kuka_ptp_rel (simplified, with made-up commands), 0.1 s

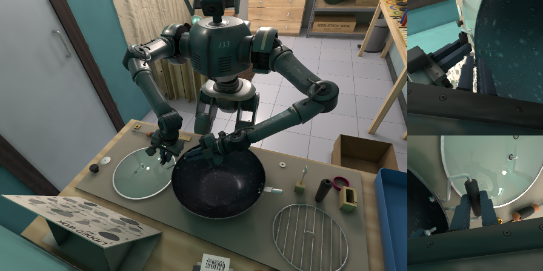R joints 105 -3 -125 63 -69 83 -123, 529 -47 110, 0 -32 -95, 1 -95 32, 17. L joints 81 48 -107 103 -20 11 156, 501 42 118, 32 -87 -38, 32 47 -82, 7. Torso joints 350. Base. Camera 951 367 748, -63 -35 -69, -39 91 -10

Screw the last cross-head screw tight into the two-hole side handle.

R: PTP_REL {A1 0.01, A2 0.02, A3 0.00, A4 0.05, A5 -0.01, A6 -0.02, A7 0.02}
R: GRIP(0.2)
L: PTP_REL {A1 1.00, A2 -0.05, A3 -1.53, A4 1.83, A5 1.23, A6 -4.12, A7 1.55}
L: GRIP(7.0)
